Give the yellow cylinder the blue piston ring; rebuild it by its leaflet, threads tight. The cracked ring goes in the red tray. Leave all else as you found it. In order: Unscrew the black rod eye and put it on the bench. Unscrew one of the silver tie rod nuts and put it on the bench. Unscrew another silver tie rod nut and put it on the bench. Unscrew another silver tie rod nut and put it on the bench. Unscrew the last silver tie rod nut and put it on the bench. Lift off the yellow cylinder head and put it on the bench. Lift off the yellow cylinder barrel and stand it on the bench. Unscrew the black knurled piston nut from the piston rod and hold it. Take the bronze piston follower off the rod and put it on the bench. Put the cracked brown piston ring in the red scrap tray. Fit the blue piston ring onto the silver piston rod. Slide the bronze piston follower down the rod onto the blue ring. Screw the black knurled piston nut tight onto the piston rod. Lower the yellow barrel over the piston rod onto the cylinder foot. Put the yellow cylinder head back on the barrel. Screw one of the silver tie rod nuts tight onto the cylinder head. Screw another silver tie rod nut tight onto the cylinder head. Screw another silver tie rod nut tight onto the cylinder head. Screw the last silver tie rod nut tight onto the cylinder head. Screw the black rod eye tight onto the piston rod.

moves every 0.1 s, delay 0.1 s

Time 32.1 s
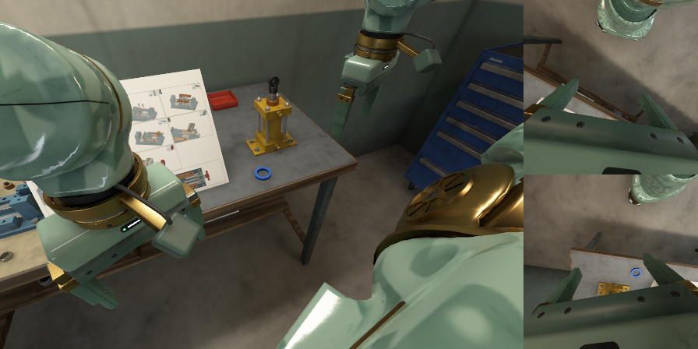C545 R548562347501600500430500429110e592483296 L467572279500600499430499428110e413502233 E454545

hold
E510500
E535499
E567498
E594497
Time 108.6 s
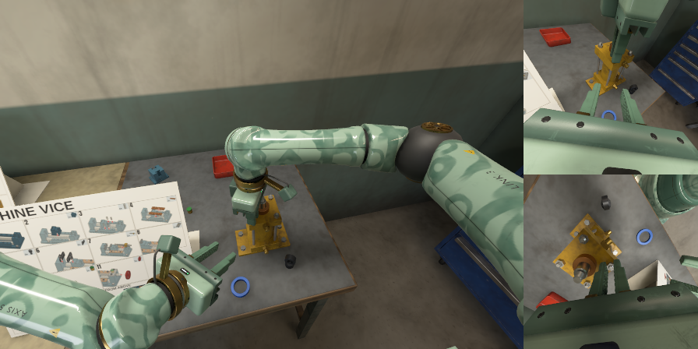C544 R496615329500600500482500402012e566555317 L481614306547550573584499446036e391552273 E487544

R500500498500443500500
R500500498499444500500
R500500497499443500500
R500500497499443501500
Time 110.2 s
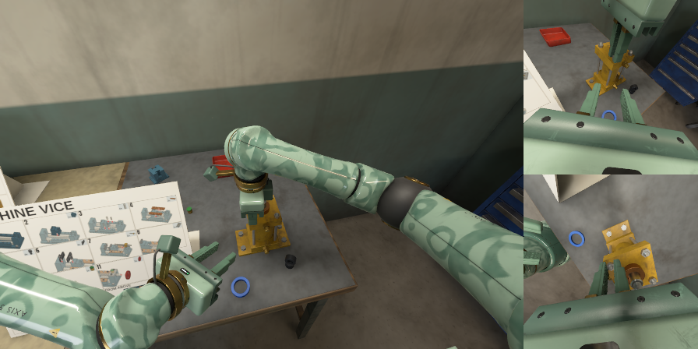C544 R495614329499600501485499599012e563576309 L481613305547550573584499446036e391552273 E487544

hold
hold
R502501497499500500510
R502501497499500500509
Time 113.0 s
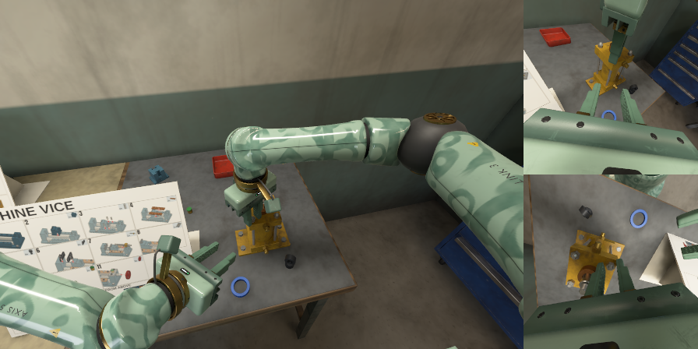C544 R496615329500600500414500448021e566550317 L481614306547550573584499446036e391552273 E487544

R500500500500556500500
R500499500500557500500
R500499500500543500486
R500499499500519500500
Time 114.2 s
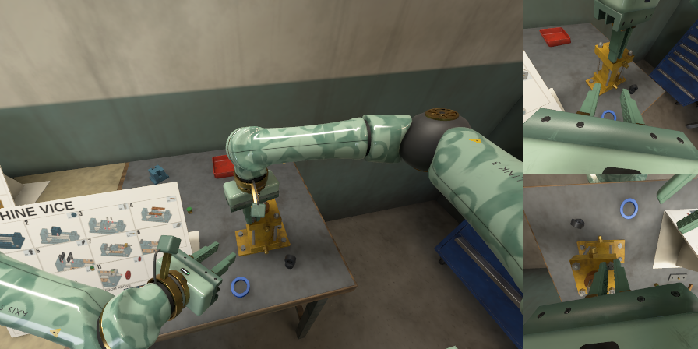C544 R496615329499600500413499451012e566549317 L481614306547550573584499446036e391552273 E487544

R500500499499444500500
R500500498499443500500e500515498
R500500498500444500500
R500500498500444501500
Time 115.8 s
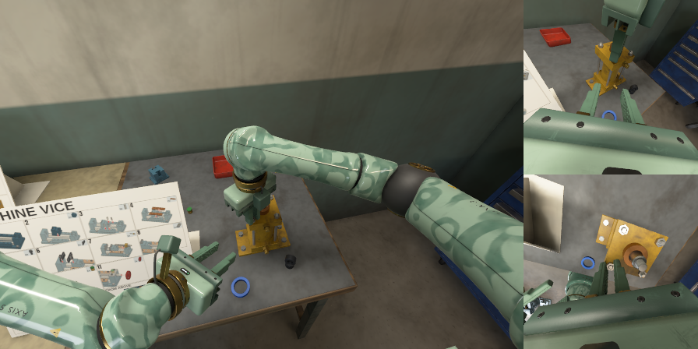C544 R496615329500600501556499583012e564572311 L481614306547550573584499446036e391552273 E487544

R501500497499444500500
R501501497499443500500e496515493
R501501497499457501500
R501501497499480500500
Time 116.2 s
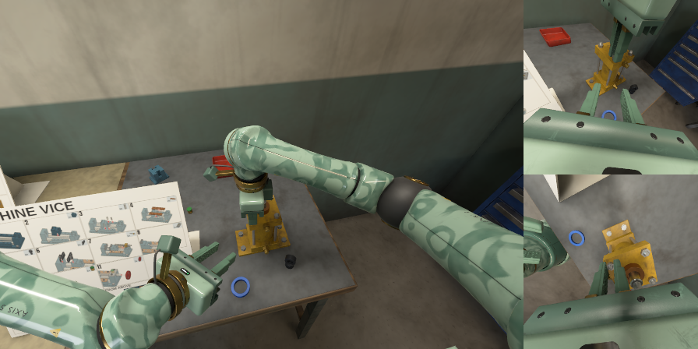C544 R496614329499600501481499598012e563577309 L481614306547550573584499446036e391552273 E487544

hold
hold
R501501497500500500510
R501501497500500500509
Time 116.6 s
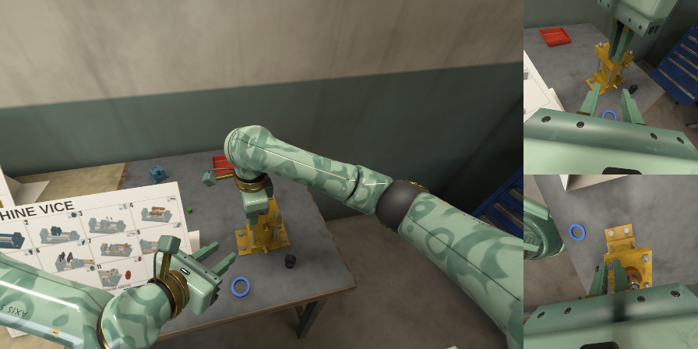C544 R495614329499600501476499597012e563577309 L481614306547550573584499446036e391552273 E487544

hold
hold
R500499500499505500500
R500499500500525499500
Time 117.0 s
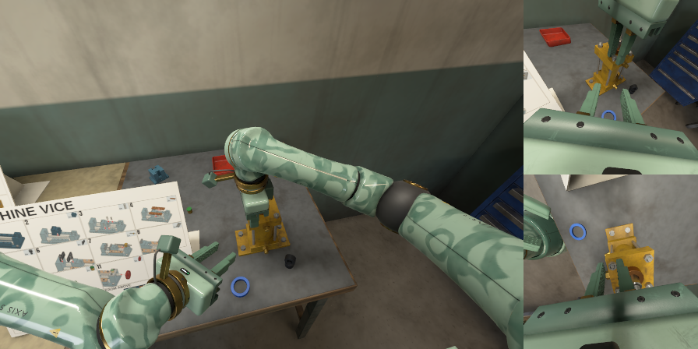C544 R496615329499600501479499598021e563577309 L481614306547550573584499446036e391552273 E487544

R501499500500546499500
R501500500500555500500e504489505
R500500500500556500500
R500499500500557499500
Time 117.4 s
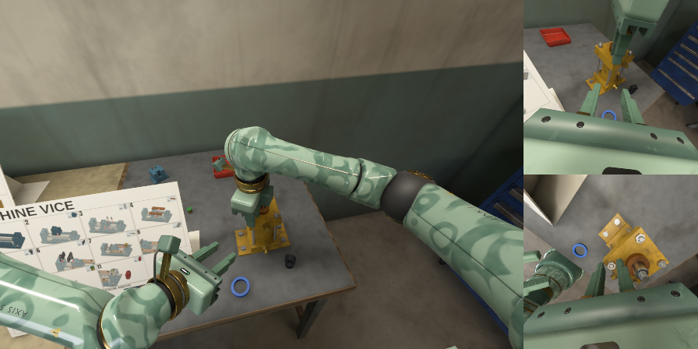C544 R496615329500600501554500584021e564572311 L481614306547550573584499446036e391552273 E487544

R500499500500556499500
R500499500501556499500e502490504
R500499499501556499500
R500499499500556500500
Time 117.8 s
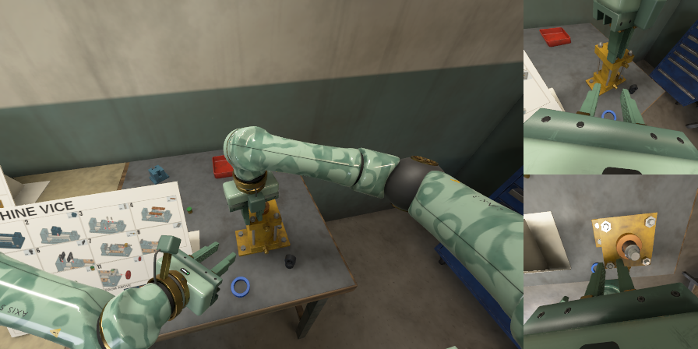C544 R496615329501600501597499523021e565568313 L481614306547550573584499446036e391552273 E487544

R500499500500556500500
R500499500500556500500
R500499499500556500500
R500499499500556499500e500491503
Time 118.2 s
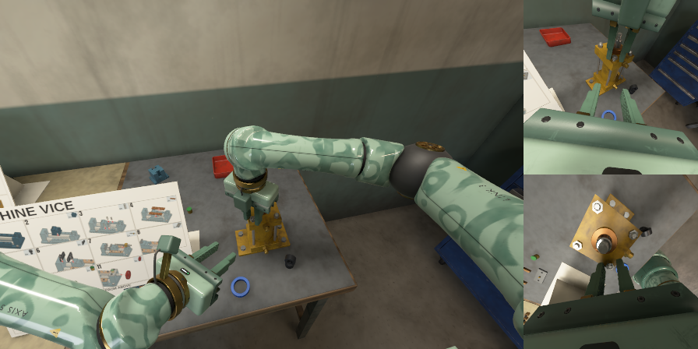C544 R496615329500600500580500441021e566562315 L481614306547550573584499446036e391552273 E487544

R500499500500556499500
R500499500500557500500
R500499500500557500500
R500499500500557500500
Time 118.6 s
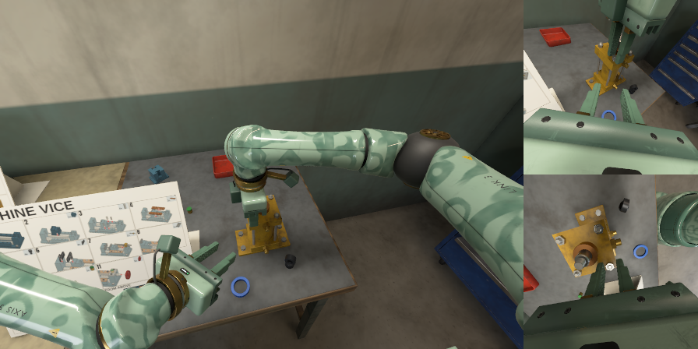C544 R496614329500600499507499400021e566557316 L481613306547550573584499446036e391552273 E487544

R500500500500557500500
R500500499500556500500
R500499499500556500500
R500499500500556500500
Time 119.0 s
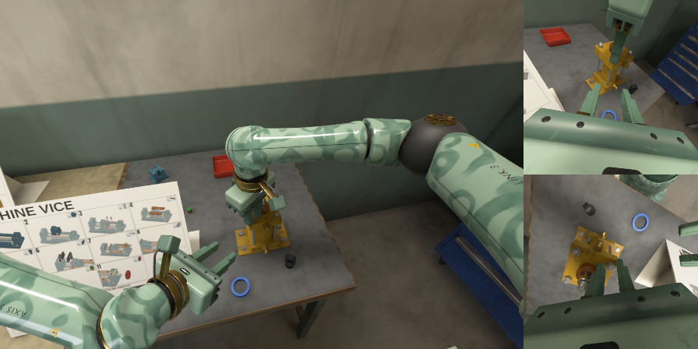C544 R496614328499600500428499431021e566551317 L481613306547550573584499446036e391552273 E487544

R500499500500556500500e498491501
R500499500500557500500
R500499500500553500486
R500499500500532500500
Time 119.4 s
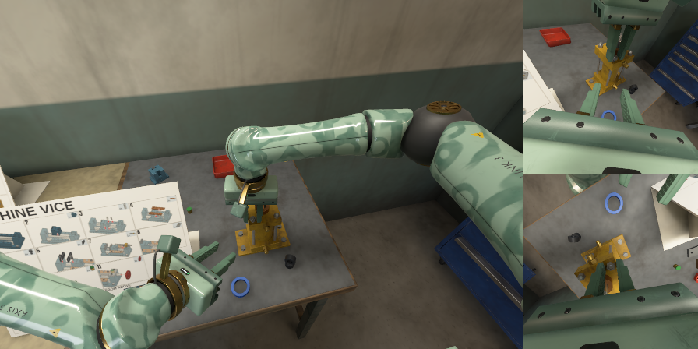C544 R496615329499600500401499510019e565546318 L481614306547550573584499446036e391552273 E487544

R500499500500511500500
hold
R500499499500496500500
R500499499500476500500
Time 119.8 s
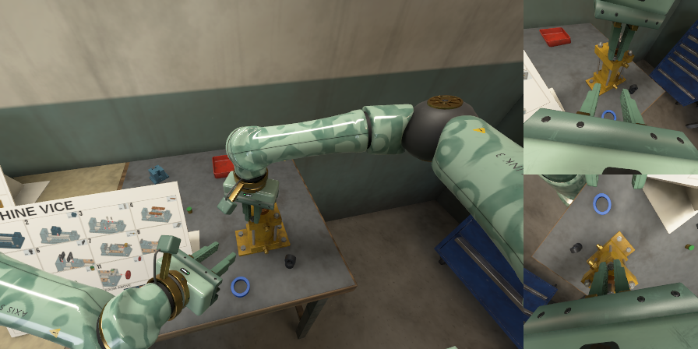C544 R496615329499600500404499528012e565544318 L481614306547550573584499446036e391552273 E487544

R500499499500455500500
R500499499500447500504
R500499499499447500500
R500499499499446500500
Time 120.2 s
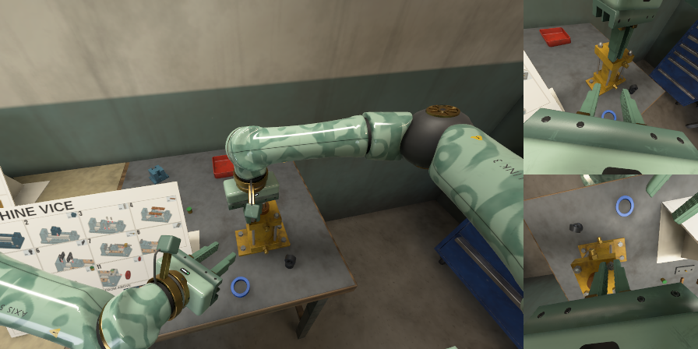C544 R496614329499600500407500463012e565547318 L481614306547550573584499446036e391552273 E487544

R500499499500446500500
R500500499500446501500
R500500498500445501500e502516497
R500500498500446500500
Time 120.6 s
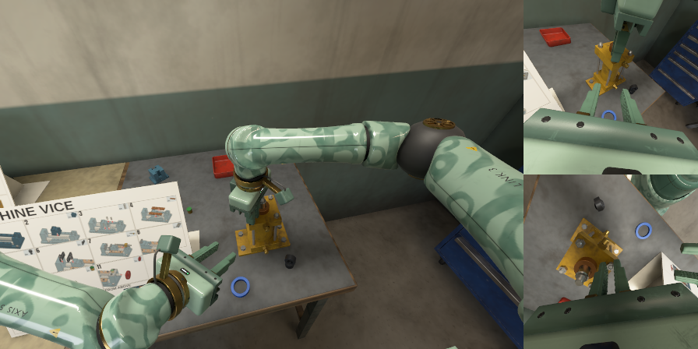C544 R496614329500600500465500406012e566552317 L481614306547550573584499446036e391552273 E487544

R500500498499445500500
R500500498499446500500
R500500498500446500500
R500500498500446500500
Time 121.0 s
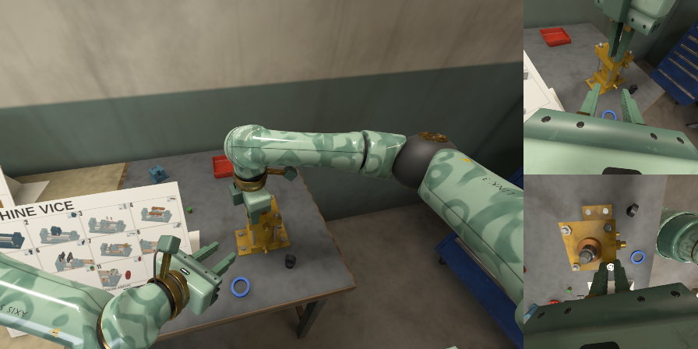C544 R496614329501600500547500412012e566558316 L481614306547550573584499446036e391552273 E487544

R500500498499446500500
R500500497499445500500e499515496
R501500497499446501500
R501500497499445501500
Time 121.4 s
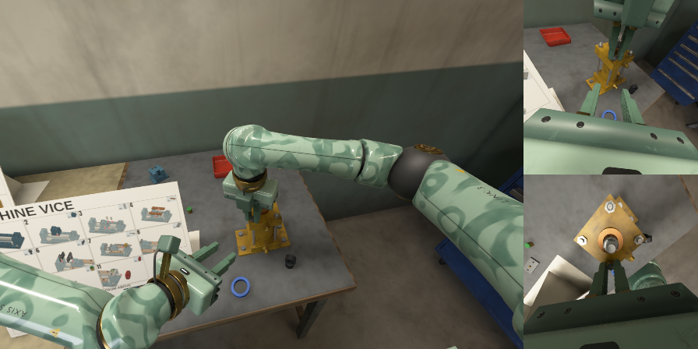C544 R496614329501600501597499475012e565563314 L481614305547550573584499446036e391552273 E487544

R501500497499445500500
R501500497500446500500
R501500497499446500500
R501500497499445500500e497514494
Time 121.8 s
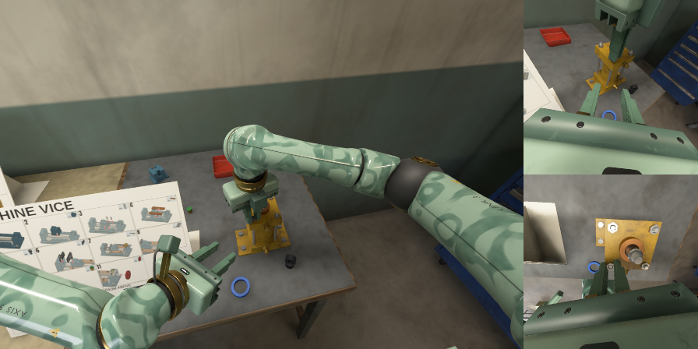C544 R496614329500600501582499557012e565568313 L481613305547550573584499446036e391552273 E487544

R501500497499446501500
R501500497499446501500
R501500497499450500500
R501498497499468500500
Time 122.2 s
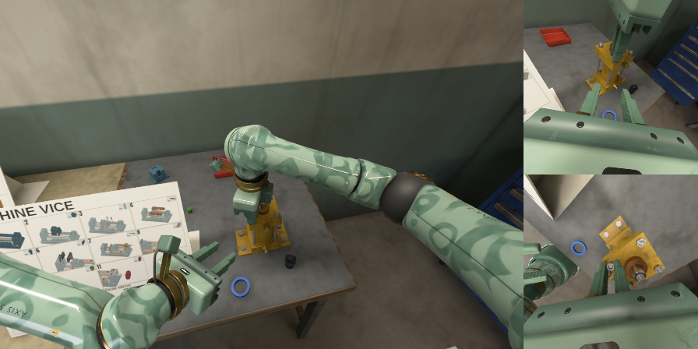C544 R496614329499600501505499600012e563575310 L481614306547550573584499446036e391552273 E487544

R501497497
R501497498
hold
hold
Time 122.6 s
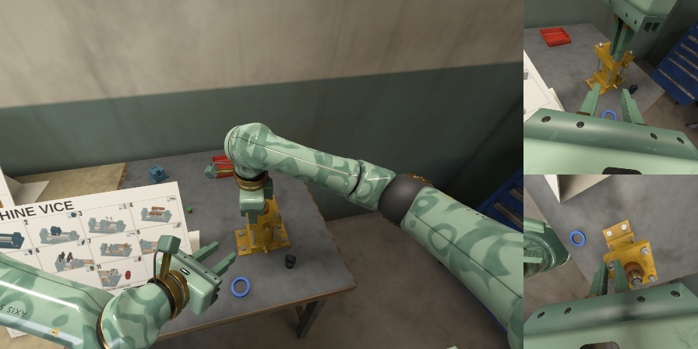C544 R496613329499600501496499600012e563575310 L481614306547550573584499446036e391552273 E487544

hold
R502487498500508500500
R504476498500516500500
R510475499500524499500
R518483501500531499500e518481505
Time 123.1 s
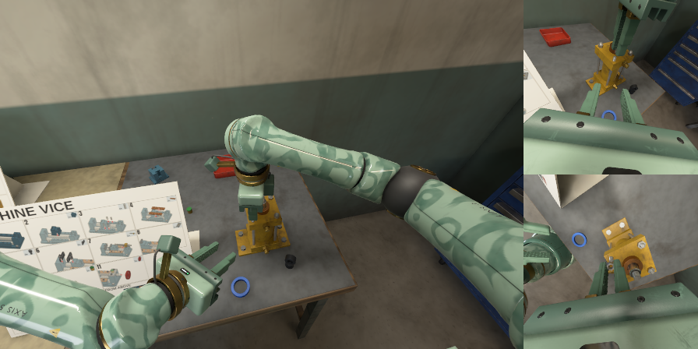C544 R496608329499600501507499600012e565570312 L481614306547550573584499446036e391552273 E487544

R528494502500539500500
R536505502500545500500
R539515502499550500500
R538522501499552500500
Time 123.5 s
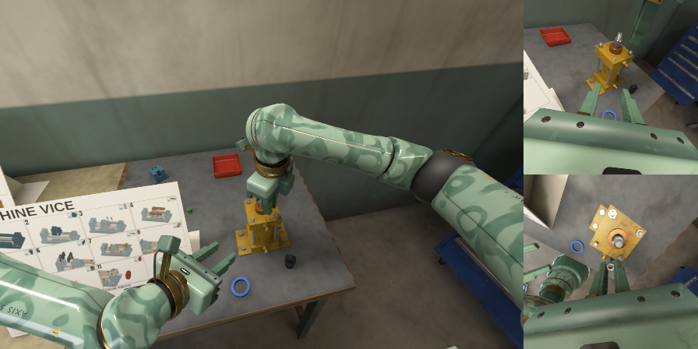C544 R508605329500600502561499579012e577564312 L481614306547550573584499446036e391552273 E487544

R535527501500553500500
R531531501500552500500e527511484
R527535501500552500500e521514484
R523538501500553499500e516514486
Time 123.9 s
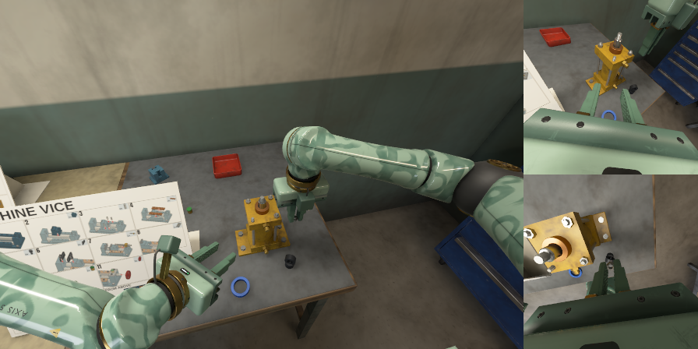C544 R523617330499600501599501510012e591566306 L481614306547550573584499446036e391552273 E487544

R515541500500553499500
R507544500500553500500
R502543500501551500500
R500540499501547500500
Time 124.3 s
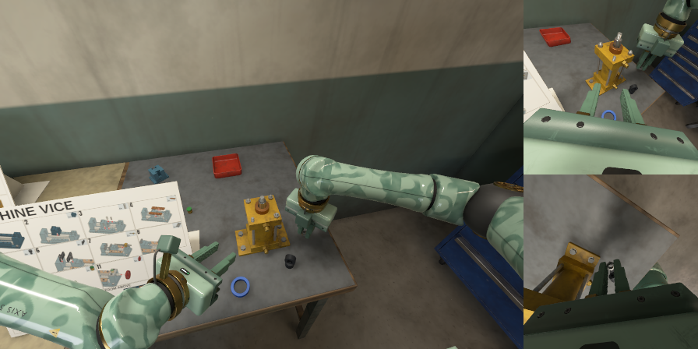C544 R530635330500600500575500434012e595573301 L481614306547550573584499446036e391552273 E487544

R500533499501538500500
R500523499501525500500
R499515499500513500500
R499510500500506500500
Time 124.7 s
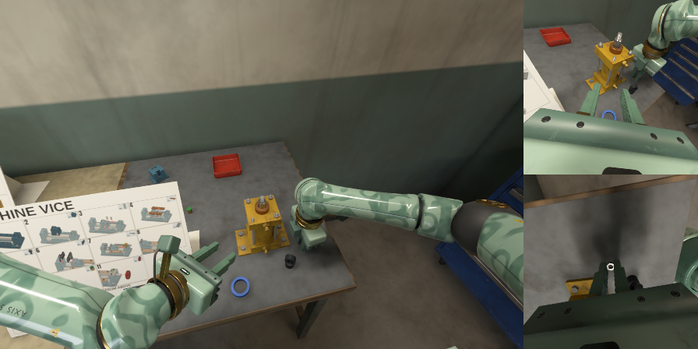C544 R530650330500600501526501403012e593580298 L481614306547550573584499446036e391552273 E487544

R500505500
hold
hold
R500501499500499500510
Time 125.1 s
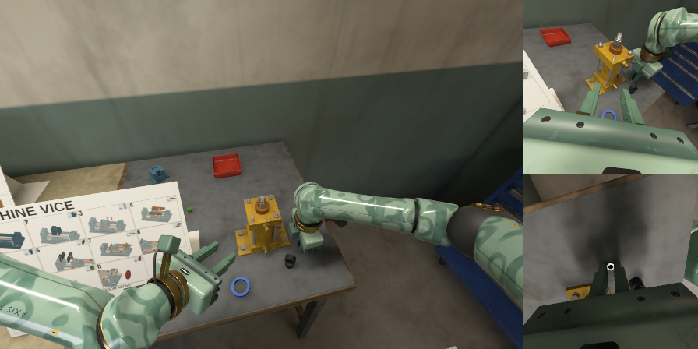C544 R530653330500600501521501402012e592581298 L481614306547550573584499446036e391552274 E487544

R500501499500499500509
R500500500500500500500
R500499500
R500493500500504500500
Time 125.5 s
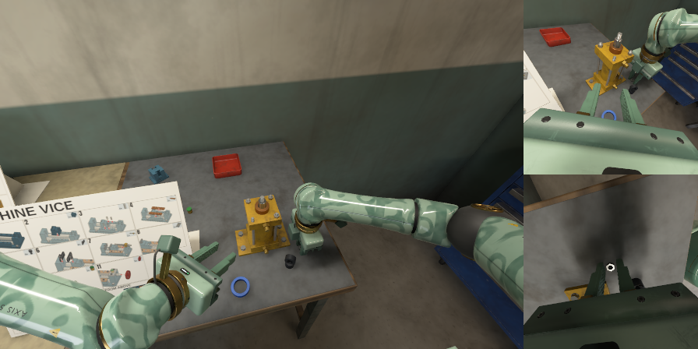C544 R530653330500600501521501402021e592581298 L481614306547550573584499446036e391552273 E487544

R500481500500512500500
R500470501500525500500
R499464501500539500500
R496462502500548500500
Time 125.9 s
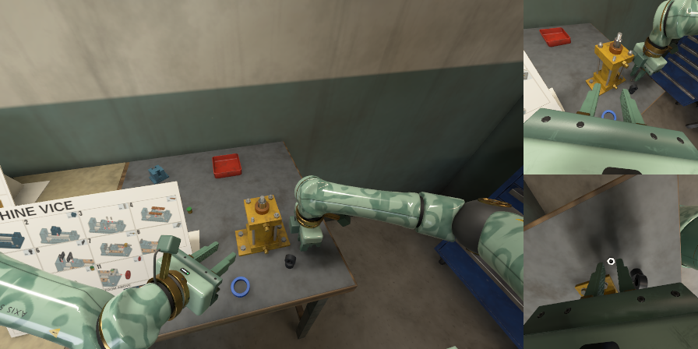C544 R530646330500600501500501400021e594578299 L481614306547550573584499446036e391552273 E487544

R493462505500551500500
R489463508499551500500
R485463511499552501500
R483465512500552500500
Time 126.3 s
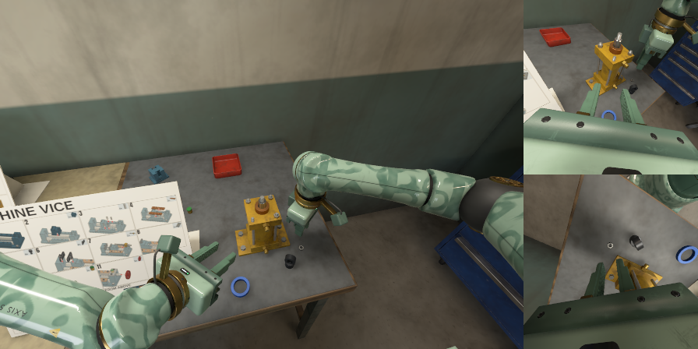C544 R527629332500600501431501428021e593569304 L481614306547550573584499446036e391552273 E487544

R482468513499552500500
R479469515499552500500
R477471516500552500500
R477475517500549500500
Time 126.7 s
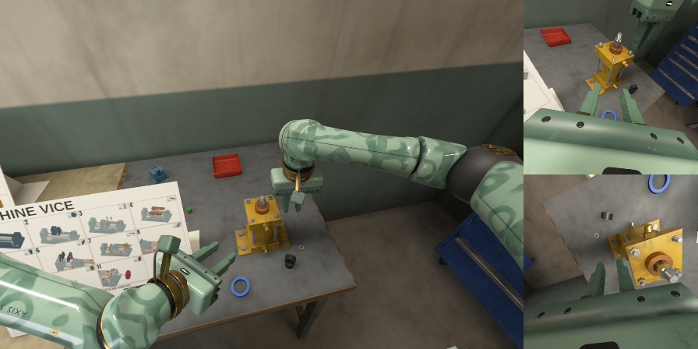C544 R519615339500600500400500499021e586558311 L481614306547550573584499446036e391552273 E487544

R478480516500544501500
R481490513500537501500e479491507
R486501509500528500500e484499503
R492508506501519500500
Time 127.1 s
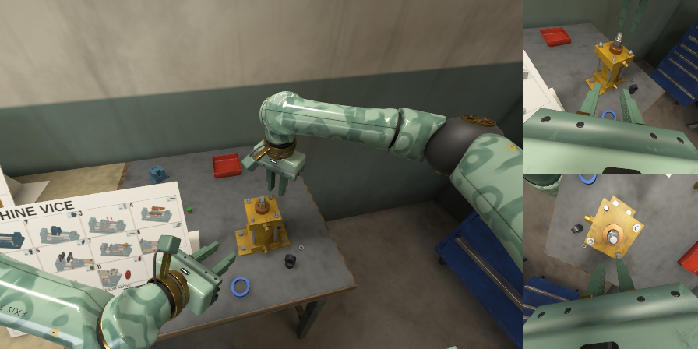C544 R510606346500600500422499562021e575550316 L481613306547550573584499446036e391552273 E487544

R497512502501510500500
R500511500500504500500
hold
hold
